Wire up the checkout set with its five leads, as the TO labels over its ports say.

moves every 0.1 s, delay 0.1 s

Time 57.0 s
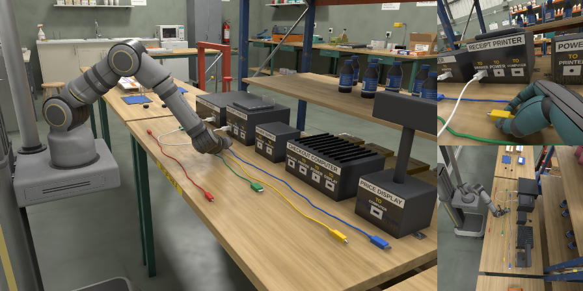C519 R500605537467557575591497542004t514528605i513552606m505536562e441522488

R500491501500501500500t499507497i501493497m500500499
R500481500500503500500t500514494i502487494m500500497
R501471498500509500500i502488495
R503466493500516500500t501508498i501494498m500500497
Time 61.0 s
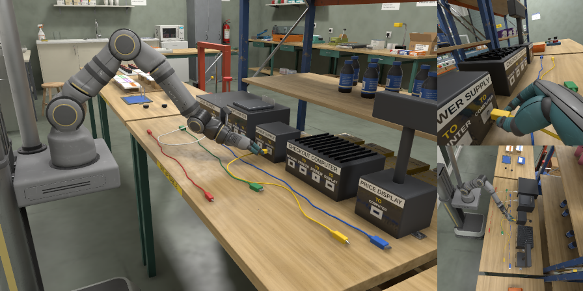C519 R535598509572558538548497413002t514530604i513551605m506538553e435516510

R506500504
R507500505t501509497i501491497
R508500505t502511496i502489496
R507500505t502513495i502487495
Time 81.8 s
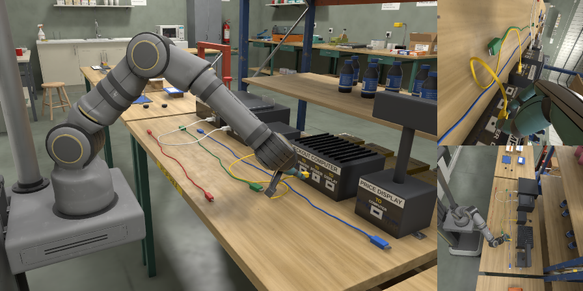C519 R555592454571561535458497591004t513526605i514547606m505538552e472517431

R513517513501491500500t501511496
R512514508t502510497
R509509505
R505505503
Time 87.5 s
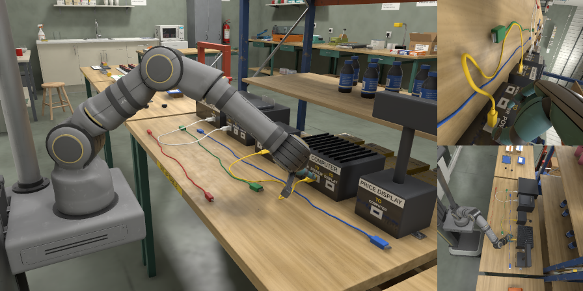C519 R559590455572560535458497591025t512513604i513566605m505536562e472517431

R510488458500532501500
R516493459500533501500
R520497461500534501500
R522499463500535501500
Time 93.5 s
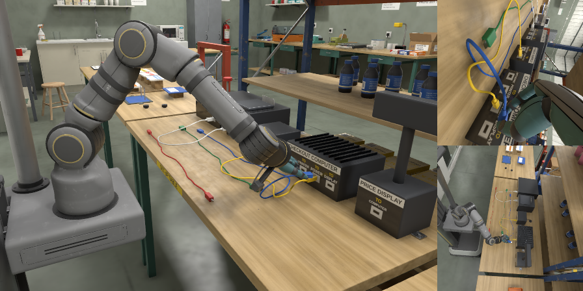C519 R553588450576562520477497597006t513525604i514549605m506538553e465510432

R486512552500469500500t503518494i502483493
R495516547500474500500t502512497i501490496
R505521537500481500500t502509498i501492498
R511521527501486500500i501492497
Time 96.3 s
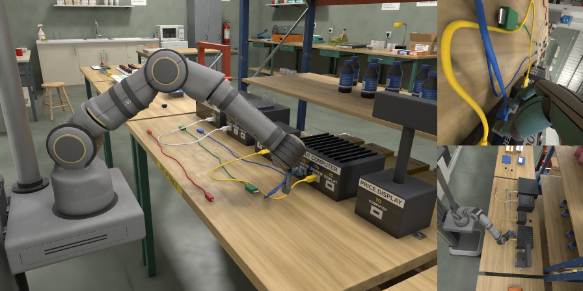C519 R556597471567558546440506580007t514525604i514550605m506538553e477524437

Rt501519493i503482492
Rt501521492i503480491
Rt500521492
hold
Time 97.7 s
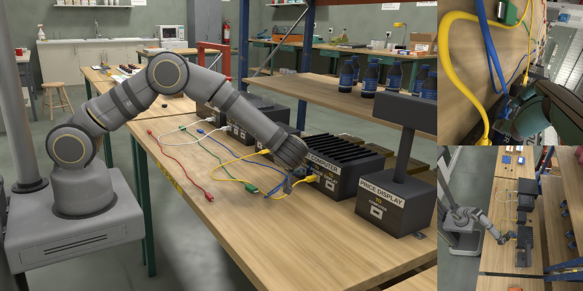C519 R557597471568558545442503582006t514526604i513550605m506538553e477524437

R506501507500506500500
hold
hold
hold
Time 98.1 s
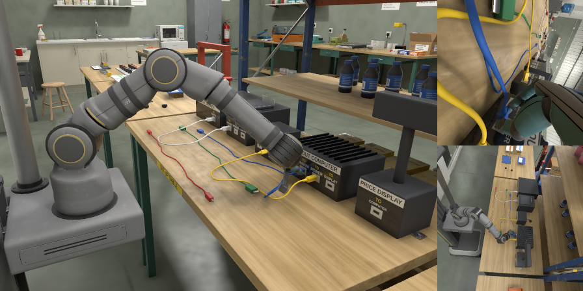C519 R558598472570558541447504585005t515526604i513550605m506538553e476523437

hold
R506500503501501499500
R506500504501502499500
R506499505500503499500
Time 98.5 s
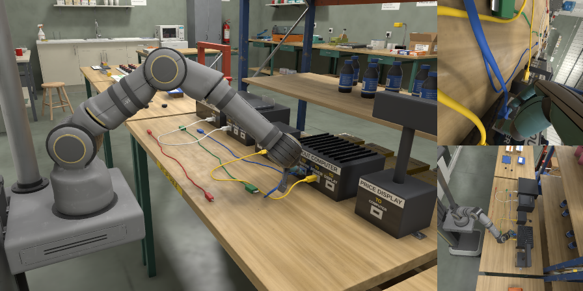C519 R558598473571558541448503585005t515526604i513550605m506538553e476523437

R506499506500503500500
R506499506500503500500
R506500504
hold
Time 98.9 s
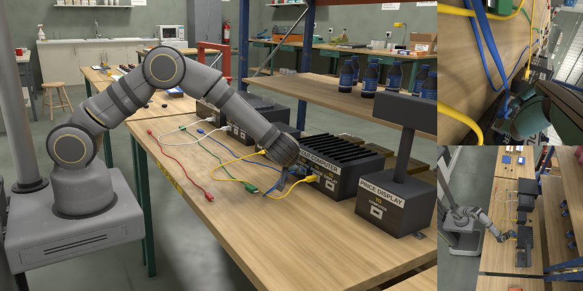C519 R558597473572558538451504587005t516526604i513550605m506538553e476522438

hold
R503500501t499522491i504478489
R500500500t499508498i501492498
R500500499t500499500i500501500
Rt500499500i499501500
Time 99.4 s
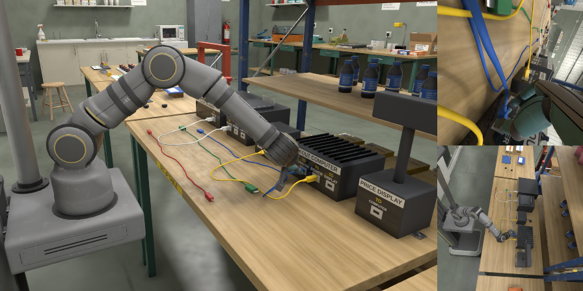C519 R558597473572558538451504587007t516525604i513551605m506538553e475521438

Rt500498500i500501500
Rt500498500i500502500
Rt500495500i500506500m500500501
Rt498492500i499511499m500500503
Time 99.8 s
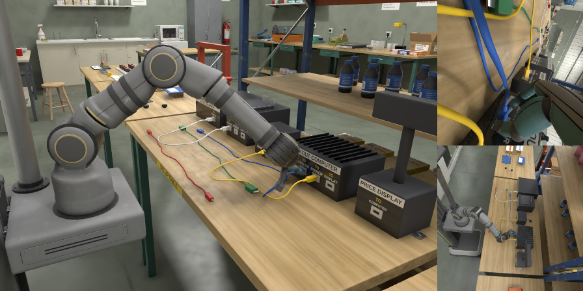C519 R558597473572558538451503587011t516522604i513554605m506538553e475521438

Rt498494500i500509500m500500505
Rt498496500m500500505
Rt498499500m500500505
R497497499t499496500i500504500m500499504
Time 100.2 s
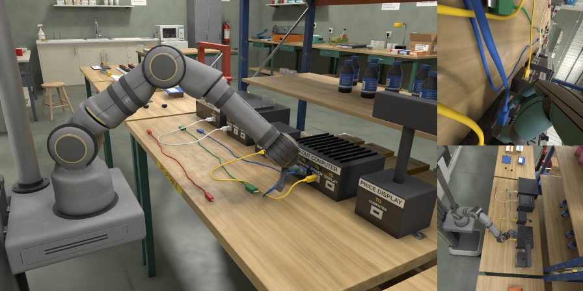C519 R558597473572558538451503587021t514516604i513563605m506537559e475521438

R491491495t499494500i500506500m500499504
R485485492500502500500
R482483491500508501500i500503500
R483484492500516502500
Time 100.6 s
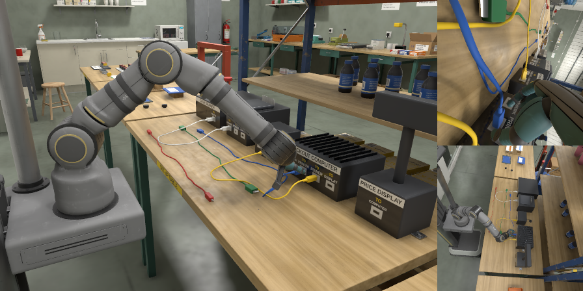C519 R555594471573558537453503588029t513511604i513568605m506536562e472517437

R484487494500524504500
R486489494500529505500
R486491494500532506500
R487493493501534506500
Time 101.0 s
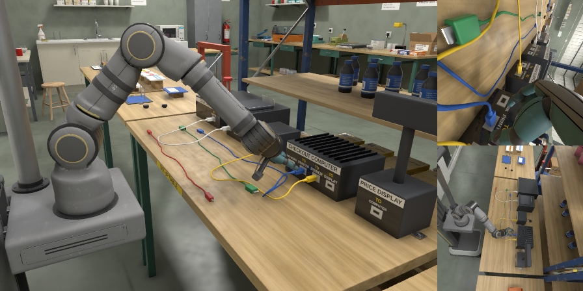C519 R551591469578561517478502597029t513510604i513568605m506536562e462509438

R488495493501535506500
R489497493502535506500
R490498492502535505500
R490500492503535505500
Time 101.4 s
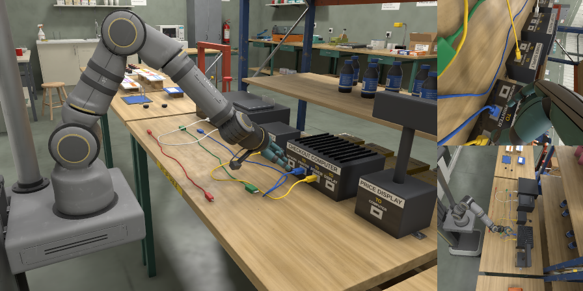C519 R547589466575565490514500599029t513510604i513568605m506536562e453503439

R491501491503535505500
R491503491504535505500
R492504490504535505500
R493505490504534505500
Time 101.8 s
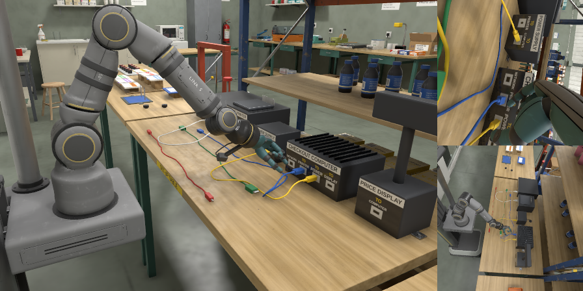C519 R544590462564569466548498588029t513510604i513568605m506536562e448502444

R494506489504532504500
R496505490504529502500
R497505491504525501500
R497504492503520500500
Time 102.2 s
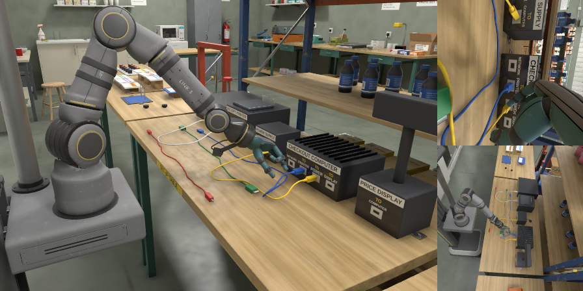C519 R542592459548573452573497569029t513510604i513568605m506536562e444504455

R498503493502516500500
R498502494502511500500
R499501497501507500500
hold
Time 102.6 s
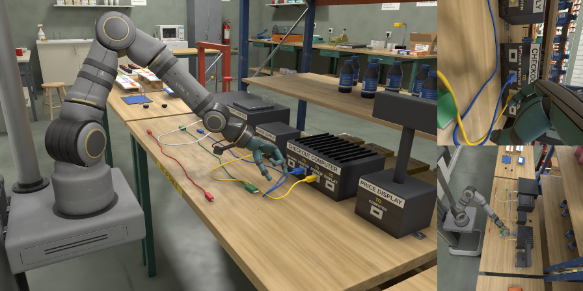C519 R541593457541574447582496558029t513510604i513568605m506536562e442507463

hold
R501500499
hold
hold
B498502500
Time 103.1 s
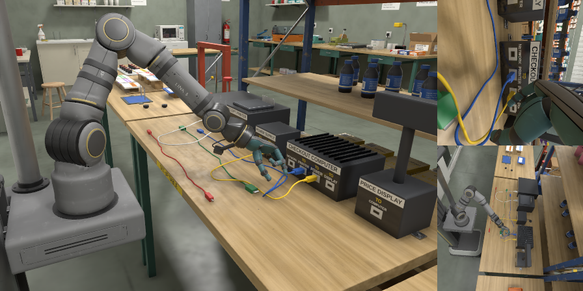C519 R541593457541574446582496557029t513510604i513568605m506536562e441507464

B490509500
B478520500
B469528500
B469528500
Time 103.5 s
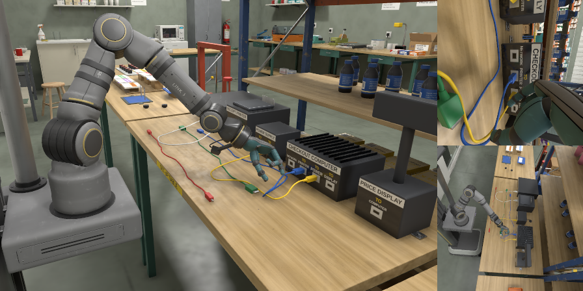C519 R535593458540574446582496557029t513510604i513568605m506536562e432507466

B477521500
hold
hold
hold
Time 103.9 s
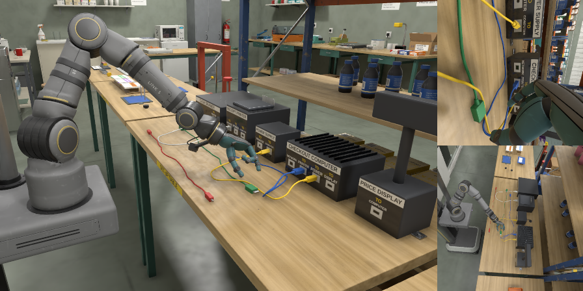C519 R523593461541574446582496557029t513510604i513568605m506536562e425507468

hold
hold
hold
hold
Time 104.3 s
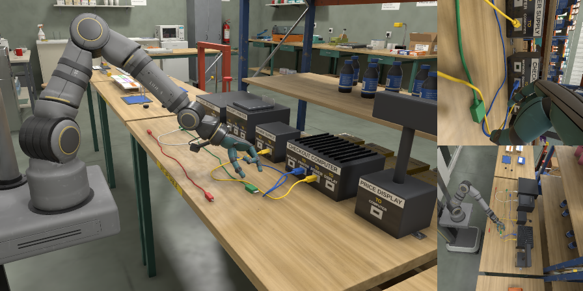C519 R524593461541574446582496557029t513510604i513568605m506536562e425507468

R500507500t500505500i500496500
R500515500t500506500i500495500
R500523501
R500527501t500505500i500495500
R500526501i500495500
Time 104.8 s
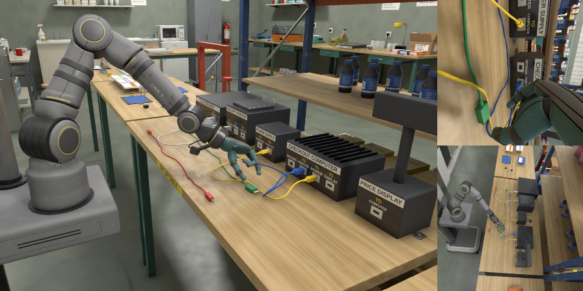C519 R524597461541574446582496557022t513515604i513564605m506536562e428509469

R500523500t500503500
R500517500t500503500i500495500
R500511500t500503500i500495500
R501506500t500503500
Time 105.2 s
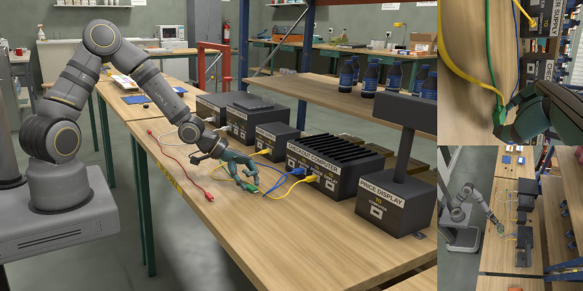C519 R524604461541574446582496557016t513519604i513558605m506536562e432511470

Rt500504500i500495500
Ri500495500
R501501499t501504500i500495500
Rt501499500i500494500
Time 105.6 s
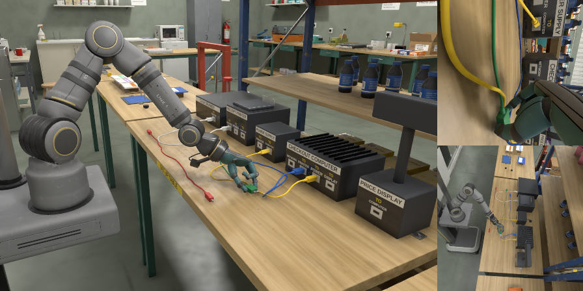C519 R524605461541574446582496557012t511520604i513554606m506536562e432511470

Ri501493500
Ri501492499
Rt502502500i501494499
R500500499t502513498i502487496m500500499
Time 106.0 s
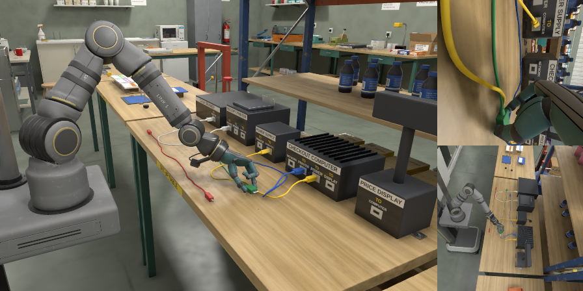C519 R524605462541574446582496557013t511518605i513551607m506536562e432511470

R499492499500499501500t503522494i504479491m500500497
R499484498500496501500t503528491i505473487
R499478498500490501500m500500497
R500476498500483500500t503520494i504481492m500500497
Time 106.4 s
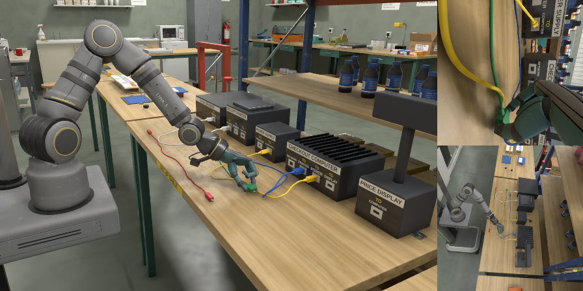C519 R524602461541574447581496558010t512521605i513549606m506537560e431509467

R500477498500475500500t502513497i502487495
R500476500501470500500t502514497m500500497
R500475501501467499500t502516496i503484494
R501475502501466499500t502519495i503481493m500500497
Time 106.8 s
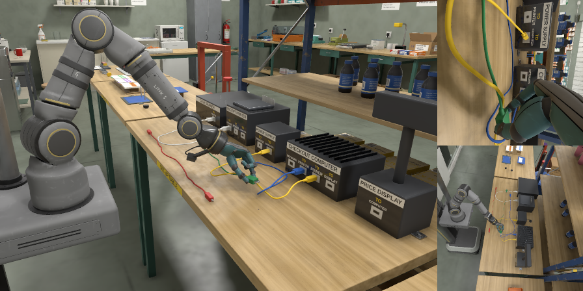C519 R524596461552574459565496576010t512520605i513549606m506537557e431502450

R501478503500469499500t503522493i504479491
R502483505500472500500t503524493i504477490m500500498
R502489507500477501500t503526491i505475488m500501498
R503494508500482501500t503524492i505477489
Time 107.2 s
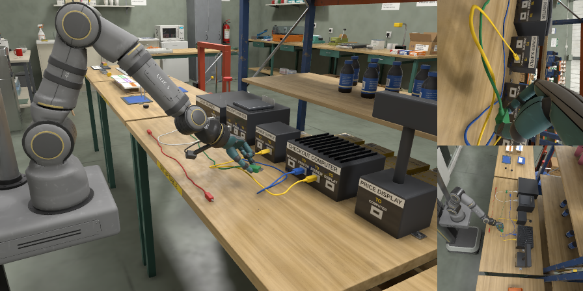C519 R525589463564574478538495592010t512521605i513549606m506537554e431500440

R502497507500488501500t502517496i503484494
Rt502514497i503486495
hold
hold
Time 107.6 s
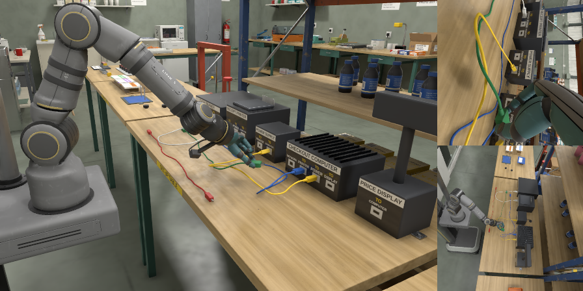C519 R526588466565574486526496597011t512520605i515549606m506538553e432501439

Ri501486495
hold
B500499500
B501494500
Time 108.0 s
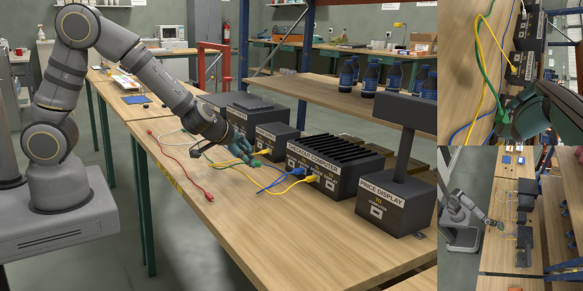C519 R526588466565574486525496597011t512520605i515549606m506538553e432501439

B503484500
B505471500
B507459499
B509448499
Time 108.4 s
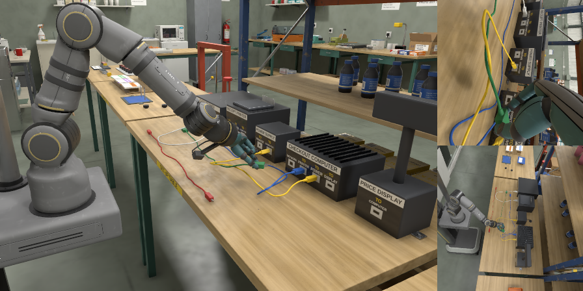C519 R530588460566574486525496597011t512520605i515549606m506538553e438501431

B510440499
B511434499
B512431499
B512429499
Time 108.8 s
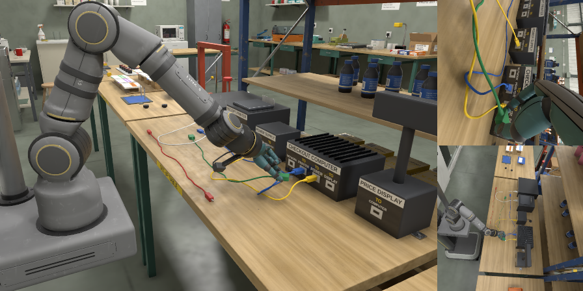C519 R545588440565574486526496597011t512520605i515549606m506538553e453501411

Rt503514497i501486495 B512430500
B511434499
B510440499
B509448499
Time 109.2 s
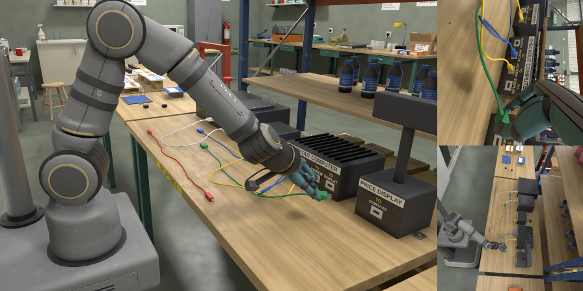C519 R562588417565574486526495596011t512520605i514549606m506538553e470501389

B508457500
B506469500
B503481500
hold
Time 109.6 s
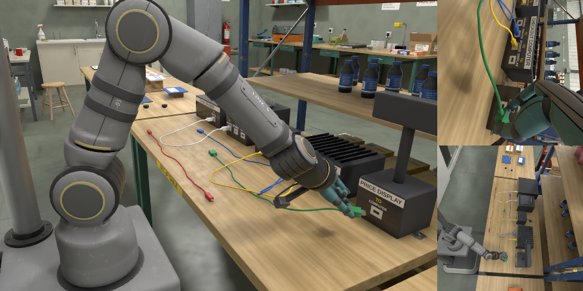C519 R572588404565574486526495596011t513520605i514549606m506538553e478501378

hold
R499500501
hold
hold
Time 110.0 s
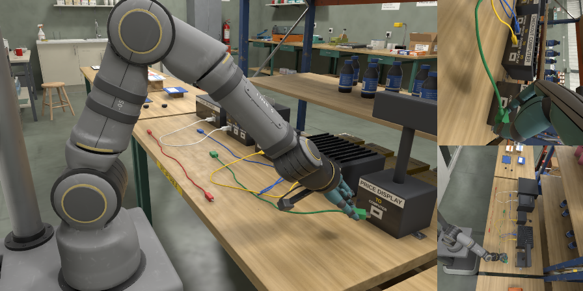C519 R572588404565574486526496596011t513520605i514549606m506538553e478501378

hold
R500500505500495500500
R501499510500490500500
R503500512500484500500
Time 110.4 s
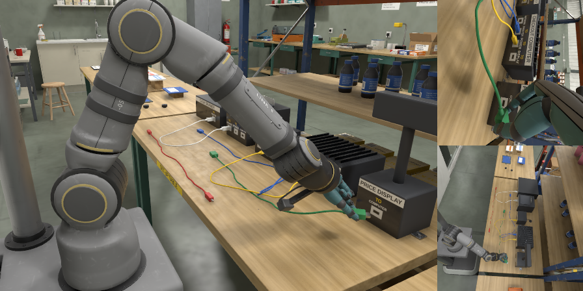C519 R572588404566574487524496597011t513520605i514549606m506538553e479501378

R506501512500479500500
R508504511500474500500
R509506509500470500500
R510508507500467500500
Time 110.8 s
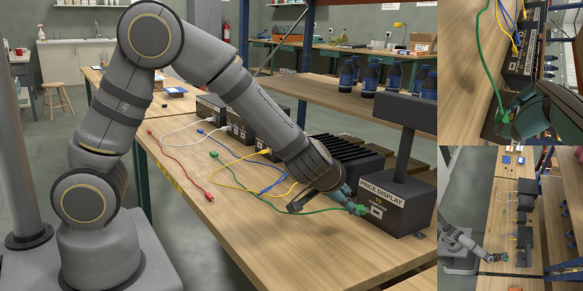C519 R573588409567574501503496600011t513520605i514549606m506538553e484504378

R511509506500466500500
R511510505500467500500
R511511504500469500500
R511511504500473500500
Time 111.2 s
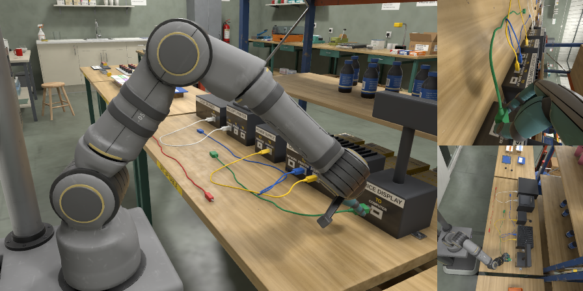C519 R577591412563574524469496595011t513520605i514549606m506538553e495511377

R510510503500477500500
R511511504500482500500
R511511504500487500500
R511511504t501515496
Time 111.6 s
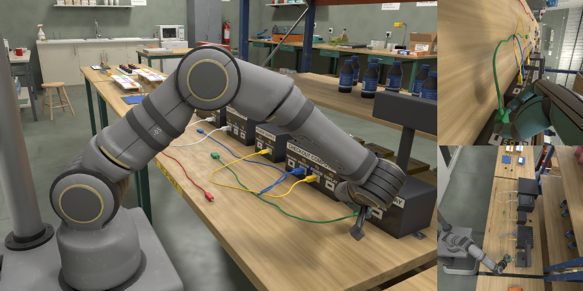C519 R579594413555574538447496585011t513520605i514549606m506538553e503519376

R509510504
R506507503
hold
hold
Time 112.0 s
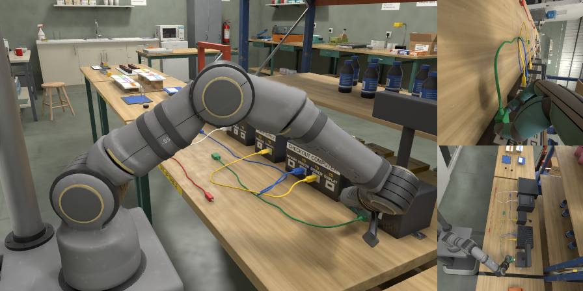C519 R582597415553574541443496582011t513520605i514550606m506538553e506523377

hold
hold
R502498500498499502500
R503498501496499503500
R505498502
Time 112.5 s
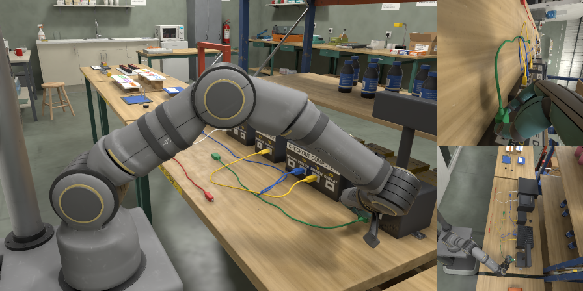C519 R583597415552575540443496582011t513521605i514550606m506538553e507524377

R505499502497499502500t500514497
R505499502
R504500502
R505499502
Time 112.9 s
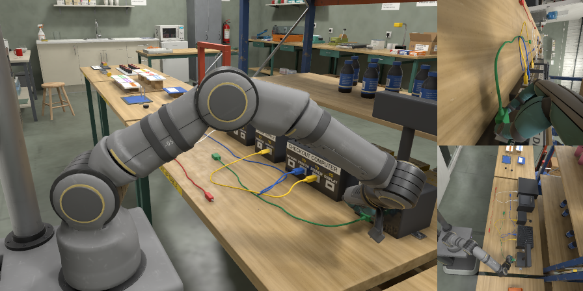C519 R584597415551577539442497581011t512520605i514550606m506538553e508525378

R505500503
R506499503
R507500503t501517495i502483493
Rt502519494i503481492
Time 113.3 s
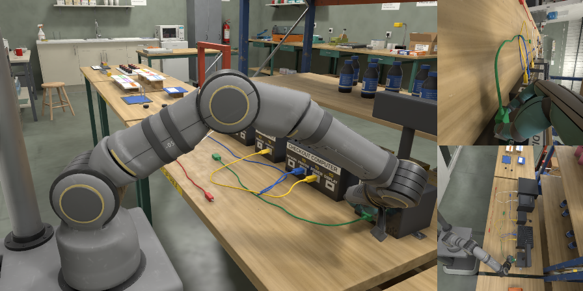C519 R585597416550577539442497581011t513520605i513549606m506538553e508526378

Rt501521494i504479491
R504500502t501523492i505477489
Rt500525491i505474488
Rt500527491i505473487
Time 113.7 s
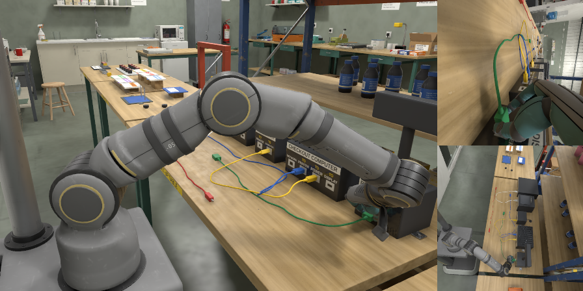C519 R585597416550577539442497581010t514521605i513549606m506538553e509527379

Ri505474487
Rt500526491
hold
Rt500528489i505472485
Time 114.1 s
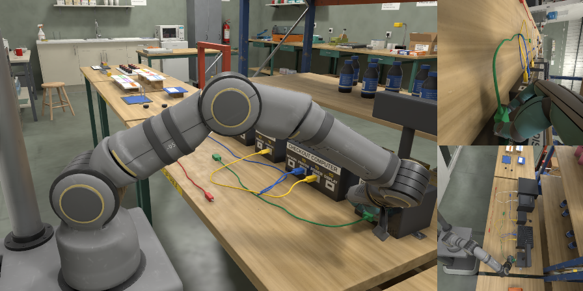C519 R586597416550577539442497581010t514521605i514549606m506538553e509527379

R504500502t501533486i506468481
R506500502
R507500503t501533486i506467481
R508500504
R508500505500503500500
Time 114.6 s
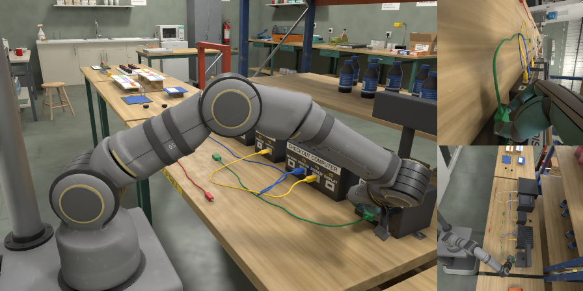C519 R586597416550577539442497581010t514521605i514549606m506538553e509528379

R508500507500506499500
R508501508500508499500t503533486
R508501508500509499500
hold
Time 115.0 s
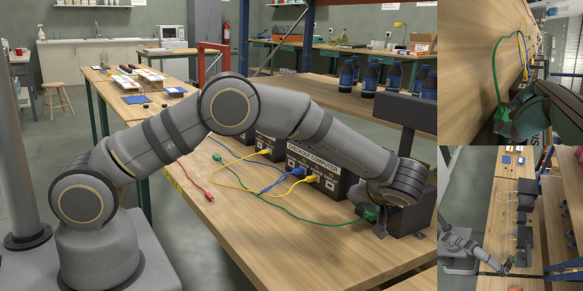C519 R586597417552578536446497584009t516521605i514549606m506538553e508526379

hold
hold
hold
hold
